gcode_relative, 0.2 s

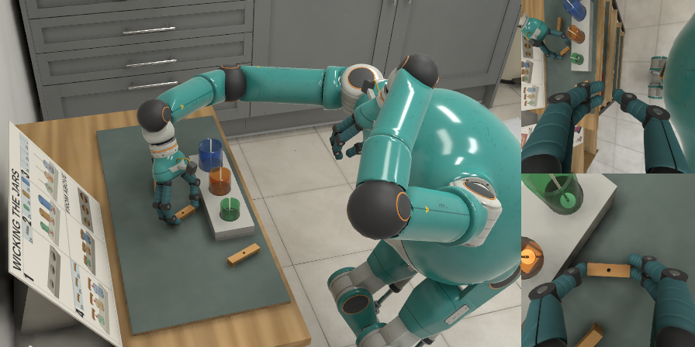R 575 -113 29, -17 33 -93, 80 59 7, 57, tips 0 -38 146, 12 35 147, -12 38 147. L 265 30 249, 34 -31 -89, -93 1 -36, 12, tips 0 15 145, 12 -14 147, -12 -15 147. Camera 784 960 1040, -26 -73 -64, -95 31 4

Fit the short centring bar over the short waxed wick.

T1 G91 G1 X0.0 Y0.0 Z0.8 A0.0 B0.0 C-0.5 S40.5
T1 M100 (thumb) 0.0 7.2 -1.9
T1 M100 (index) 0.0 -4.5 -1.0
T1 M100 (middle) 0.0 -5.4 -0.9
T2 G91 G1 X0.0 Y0.0 Z0.0 A0.0 B0.0 C0.0 S11.5
